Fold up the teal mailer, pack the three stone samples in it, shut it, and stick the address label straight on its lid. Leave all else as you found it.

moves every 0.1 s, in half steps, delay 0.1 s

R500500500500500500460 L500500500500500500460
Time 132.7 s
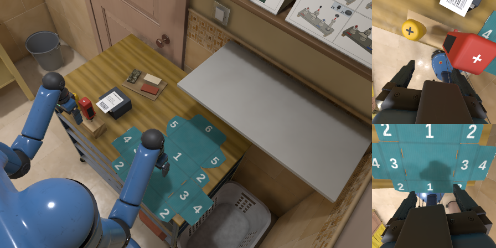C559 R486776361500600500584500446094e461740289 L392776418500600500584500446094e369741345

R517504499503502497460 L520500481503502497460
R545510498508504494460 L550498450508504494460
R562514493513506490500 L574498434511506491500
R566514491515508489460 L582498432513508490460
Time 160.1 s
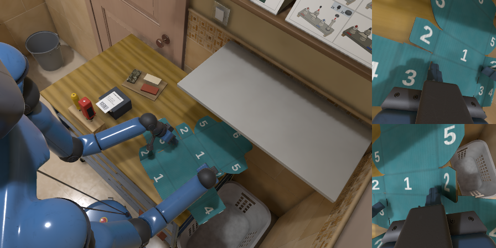C559 R544810371517588545561526425000e476750293 L506809411552585506561468427000e406756369

R437492495472508497540 L449490579497508497500
R439494494472508497540 L461494582496506495500
R440496493474506496537 L479500583495506498500
R443500494480504498500 L512506578495506498500
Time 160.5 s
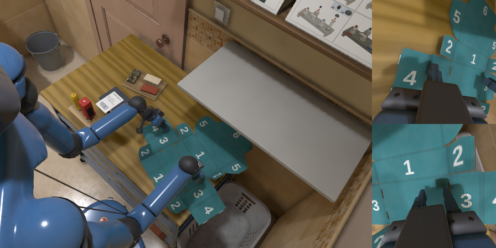C559 R530808370522594525557508418051e468751293 L496807428555584500556463426000e405755372

R447508494485504500500 L540510568497506497500
R464518498 L546510548497506497500
R485526500 L539506529497504497500
R496526500 L522502515
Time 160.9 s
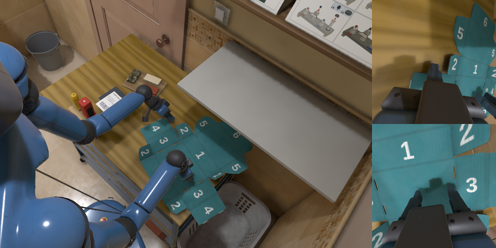C559 R521810370523596515555500417066e464752293 L504809441557582494551459424000e416751385

R499520498500500500500
R500518500
R499522498
hold
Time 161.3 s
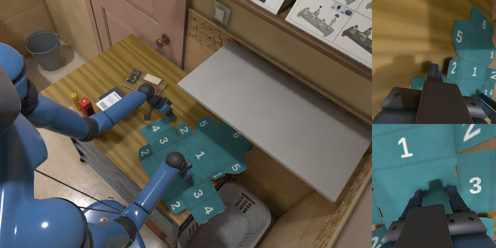C559 R520813370524596516555500417066e464752293 L505809442557582494551459424000e418750388

R499524498
hold
hold
hold
hold
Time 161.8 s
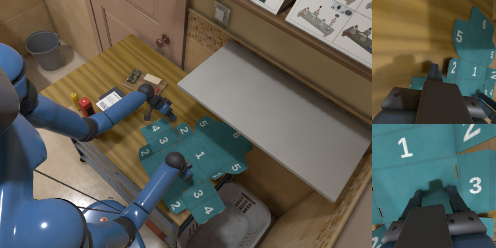C559 R520813370524596516555500417066e464752293 L505809442557582494551459424000e418750388

L503504503
L504506505500502500500
hold
hold
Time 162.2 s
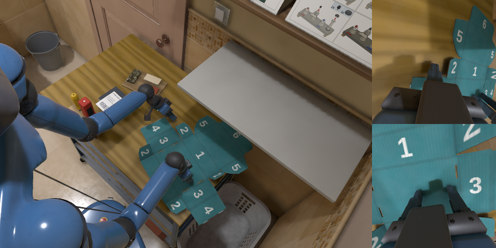C559 R520813370524596516555500417066e464752293 L505810442557582494551459424000e419750388

hold
L517504488501500502500
L529508477501502502500
L534510472501504502500
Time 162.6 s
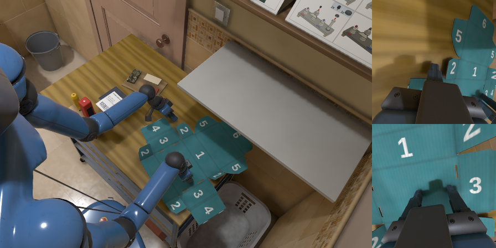C559 R520813370524596516555500417066e464752293 L508810440557582494550460424000e419750388

L532510473501504502500
L523504482
L511496491
L507488495
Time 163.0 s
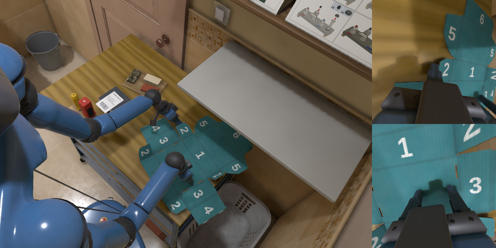C559 R520813370524596516555500417066e464752293 L513811435556583494549461422000e422749387

L508484492
L512478486
L517472480
L523470473
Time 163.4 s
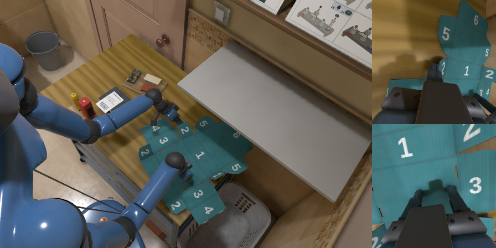C559 R520813370524596516555500417066e464752293 L514806432556583494549461422000e421750386

L527472467
L531480461
L533490455
L536506452
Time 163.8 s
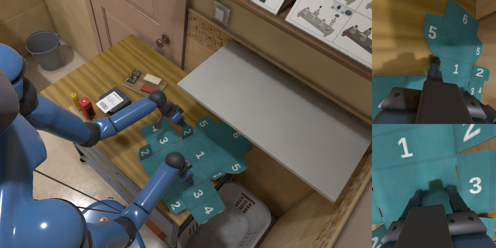C559 R520813370524596516555500417066e464752293 L520800424556583494549461422000e422750383

L535520450
L531532456
L527542462
L519542474
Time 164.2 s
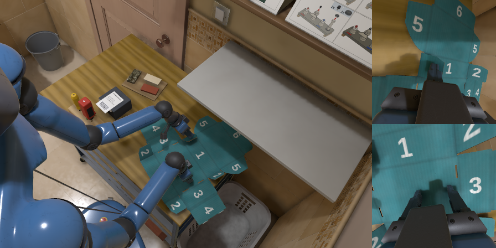C559 R520813370524596516555500417066e464752293 L526804414556583494549461422000e424750380

L513534486
L508524494
L501510497
L475478493499502503500
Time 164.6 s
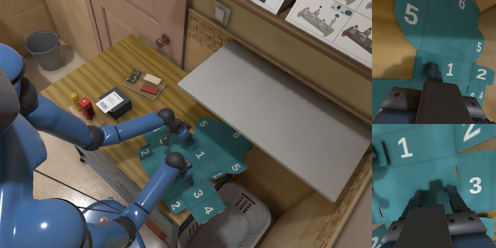C559 R520813370524596516555500417066e464752293 L528811410556583494549461422000e426750379

L447452488496502506500
L424458500496502506500
L410476519496504506500
L404488526494504507500
